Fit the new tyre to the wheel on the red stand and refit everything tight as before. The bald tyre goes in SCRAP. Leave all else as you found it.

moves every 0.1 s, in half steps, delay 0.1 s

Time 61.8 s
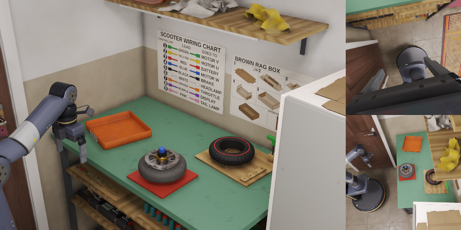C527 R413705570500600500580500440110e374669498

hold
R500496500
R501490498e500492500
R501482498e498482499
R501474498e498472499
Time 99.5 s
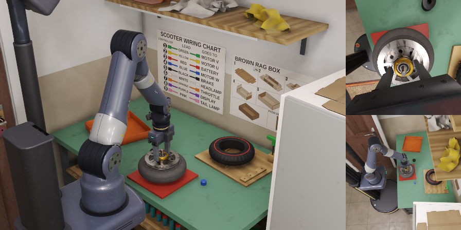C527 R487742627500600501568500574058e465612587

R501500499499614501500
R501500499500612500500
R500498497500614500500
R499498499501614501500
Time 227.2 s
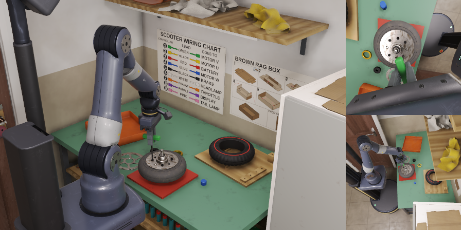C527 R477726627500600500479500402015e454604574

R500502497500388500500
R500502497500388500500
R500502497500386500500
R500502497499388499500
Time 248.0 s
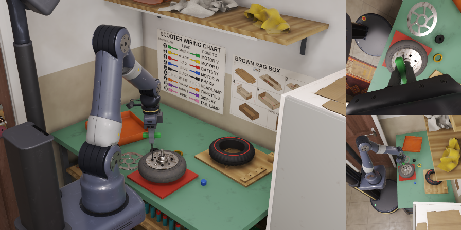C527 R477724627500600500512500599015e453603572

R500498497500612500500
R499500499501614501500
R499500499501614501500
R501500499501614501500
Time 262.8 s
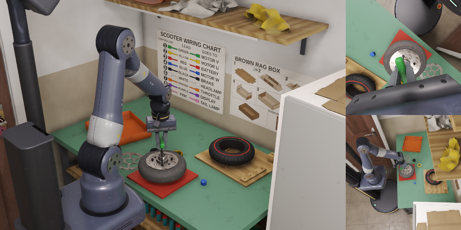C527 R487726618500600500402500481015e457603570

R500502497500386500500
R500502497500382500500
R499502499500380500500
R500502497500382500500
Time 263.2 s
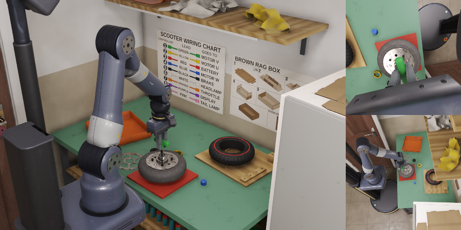C527 R487726618500600501444501417015e457603569

R500502497499382499500
R500502497499380499500
R500502497499380499500
R500502497500382500500
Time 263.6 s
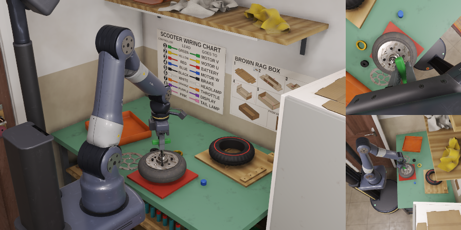C527 R487726617500600500538500408015e457603569

R500502497500380500500
R500502497499380499500
R501502499499382499500
R501502499499380499500
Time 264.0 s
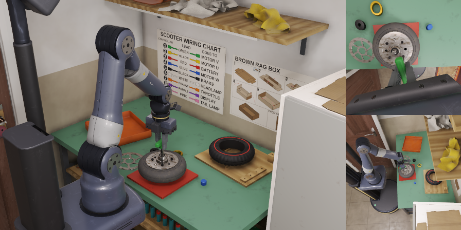C527 R487726617500600501592500460015e457603569

R501502499500380500500
R501502499500380500500
R501502499499380499500
R501502499500380497500
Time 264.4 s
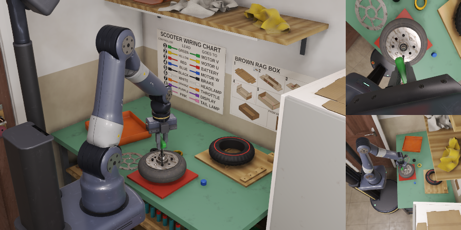C527 R488725617499600500589500545015e457603569

R501502499501382499500
R501502499500382500500
R500502500499382499500
R500502500500380497500
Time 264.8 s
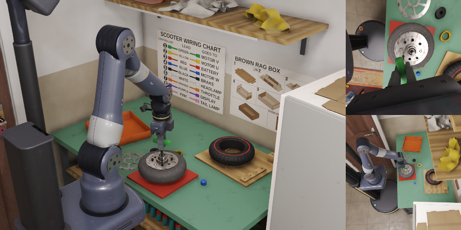C527 R488725617499600500522500598015e457603569

R500502500501380499500
R500502500500390500500
R500502500500428500500
hold
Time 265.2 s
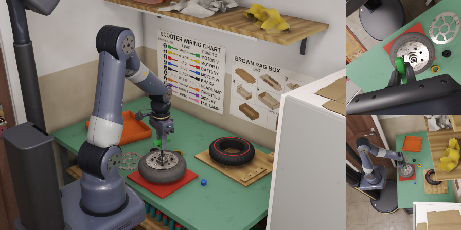C527 R488725618500600500440500580015e457603570

hold
hold
R500494497500504500500
R500488497500516500500
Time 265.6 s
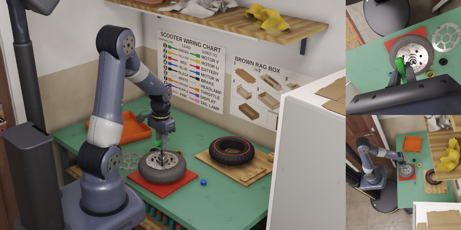C527 R488725618500600500432500574015e457603570

R500490497501556501500
R501496499501596501500
R501498499500612500500
R500498497500616500500
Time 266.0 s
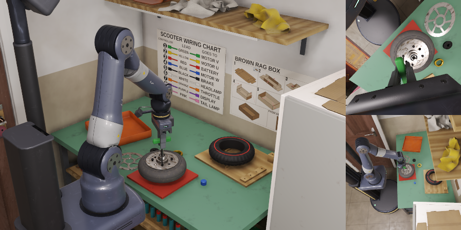C527 R488724617500600500477499597015e456603568

R500500497500618500500
R500500497500618500500
R499500499501616501500
R499498499501618501500
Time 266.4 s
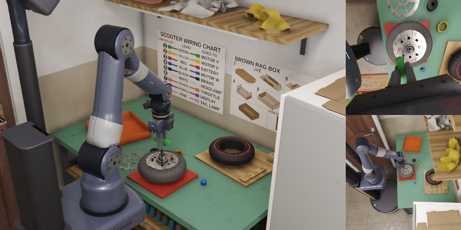C527 R488724617500600500560500580015e456603568

R499498499500616503500
R499500499500618503500
R499500499500618500500
R499500499500618500500
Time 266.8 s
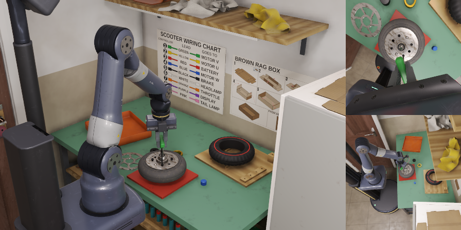C527 R487724617500600500600500504015e456603568

R499500499501616501500
R500500500501618501500
R500500500500618503500
R500500500500616503500
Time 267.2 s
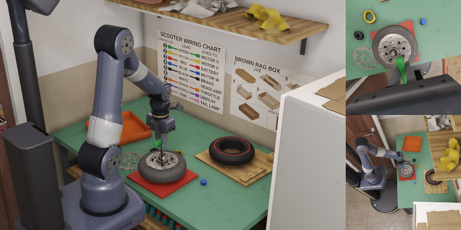C527 R487724617500600500566500425015e456603568

R500498500501616501500
R499498499501618501500
R500498500501618501500
R501498499500618500500
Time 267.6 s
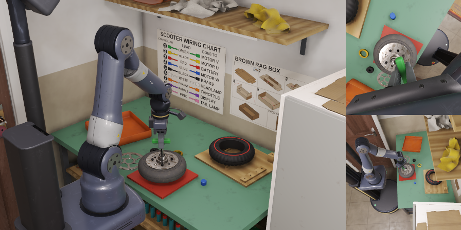C527 R487724617500600500485500401015e456603568

R501498499500618500500
R501500499500618500500
R501502499501616501500
R501504499501608501500
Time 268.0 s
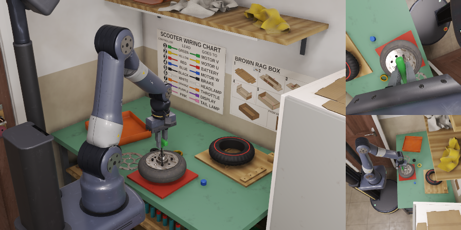C527 R487724618500600500414500449015e456603568

R500508497500570500500
R499512499
R499510499500496500500
R499508499500478500500
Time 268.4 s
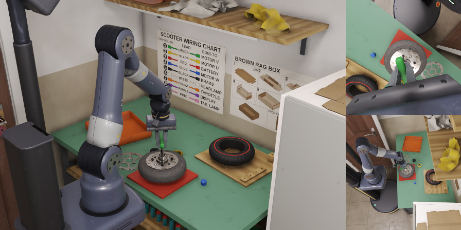C527 R487725618500600501401500488015e456603569

R499508499500440500500
R499508499500402500500
R500508497500382500500
R500508497499380499500
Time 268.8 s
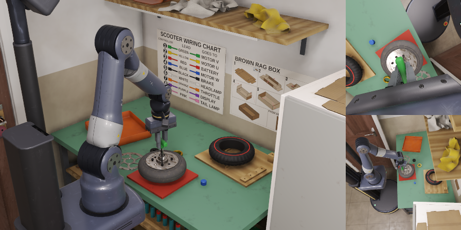C527 R487725618500600501420501440015e456603569

R499508499499380499500
R500508497499380499500
R500508497500382500500
R500508497500382500500
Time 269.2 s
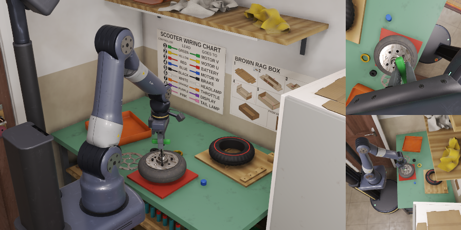C527 R487725617500600501495501400015e456603569

R500508497499380499500
R500508497499378499500
R501508499499380499500
R501508499499380499500
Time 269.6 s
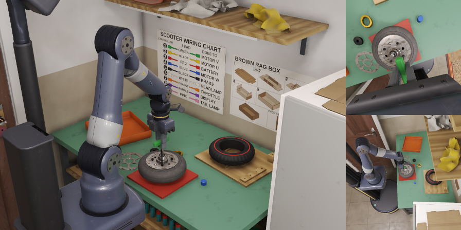C527 R487724617500600500574500433015e456603569

R501508499500380500500
R501508499500380500500
R501508499501382499500
R501508499501380499500
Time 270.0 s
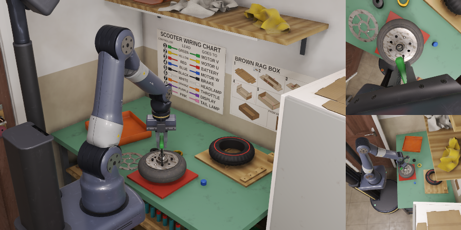C527 R487724617500600500599500514015e457603569

R500508500500380497500
R500508500499380499500
R500508500500380500500
R500508500500378500500
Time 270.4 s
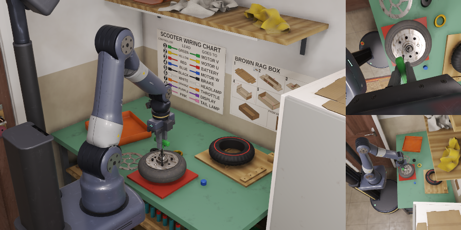C527 R488724617500600500553500585015e456603569

R500508500500380500500
R500508500500380500500
R499508499500380500500
R499508499500388500500
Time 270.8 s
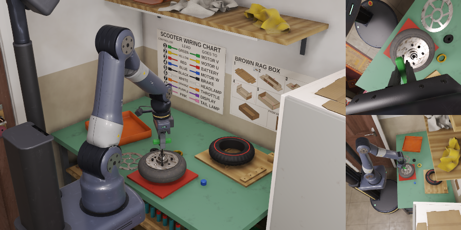C527 R488724618500600500468500595015e457603569

R499508499500430500500
R499508499500472500500
hold
hold
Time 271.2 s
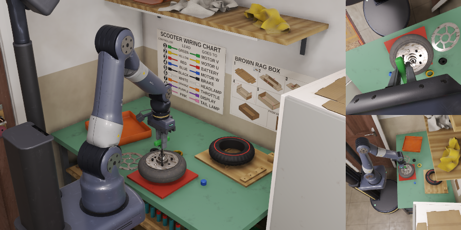C527 R488724618500600500432500573015e456603569

R500498497500504500500
R500490497500516500500
R500488497500556503500
R501492499500594503500
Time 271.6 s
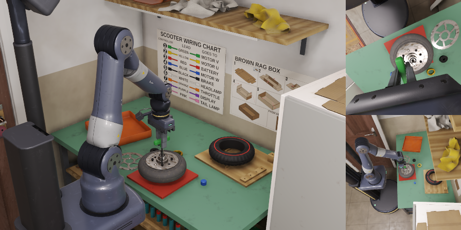C527 R487723617500600500440500580015e456603568

R501498499500614500500
R501500499500618500500
R499498499500616500500
R499498499500616500500
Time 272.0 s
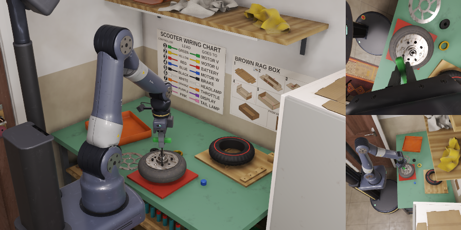C527 R488723617500600500520500598015e456603568

R500500497501618501500
R500500497501618501500
R500500497501616501500
R499500499499616501500
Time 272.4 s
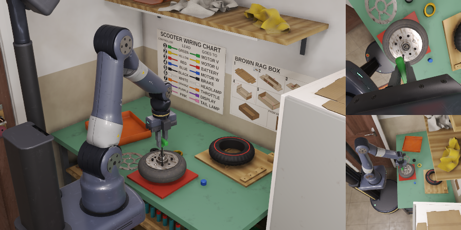C527 R488723617500600501589500546015e456602567

R499498499499616501500
R499498499501616501500
R500500500501618501500
R500500500500618500500
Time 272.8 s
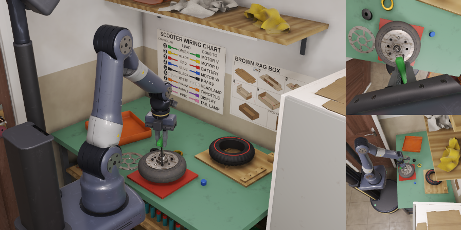C527 R487723617500600500592500461015e456602567

R500500500500618500500
R499498499501616501500
R500498497501616501500
R501500499500616500500
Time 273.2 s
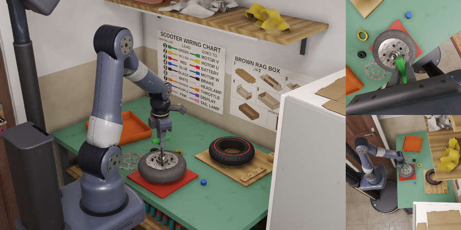C527 R487723617500600500528500404015e456602567

R500500500500616500500
R500500500501618501500
R500498500501620501500
R501498499500618500500
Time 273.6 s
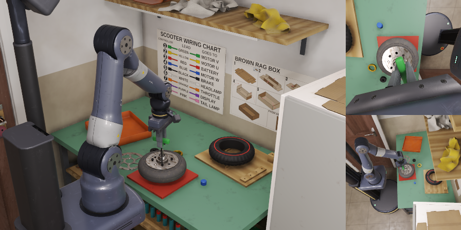C527 R487723617500600500444500417015e456602568

R501500499500616500500
R500504500501610501500
R500508500500570500500
R501510499
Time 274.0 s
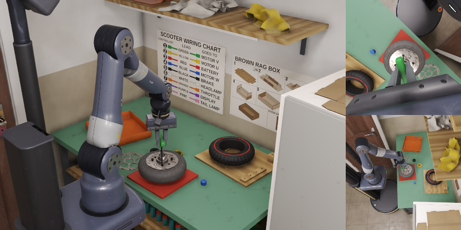C527 R487723618500600500401500484015e456603568

R500506497500496500500
R500502497500478500500
R500502497500440500500
R500502497500404500500
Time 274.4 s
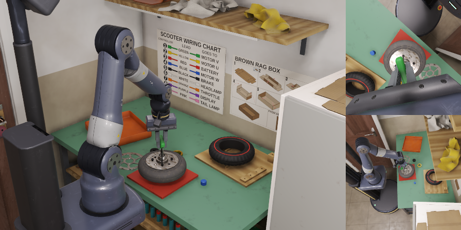C527 R487724618500600500403500476015e456603569

R499502499499386499500
R499502499499382499500
R500502497499380499500
R500502497500382500500
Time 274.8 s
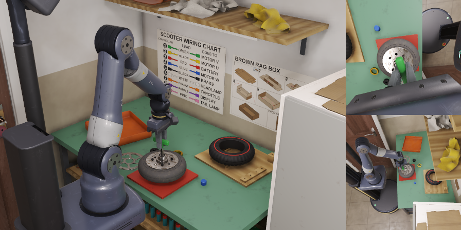C527 R487724618500600500453500412015e456603569

R500502497500380500500
R500502497499382499500
R500502497499380499500
R501502499500384500500
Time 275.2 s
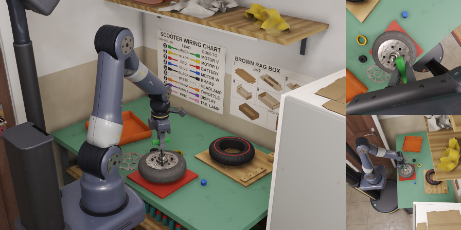C527 R487724617500600500539500408015e456603568

R501502499500382500500
R501502499499380499500
R501502499499382499500
R501502499500380500500
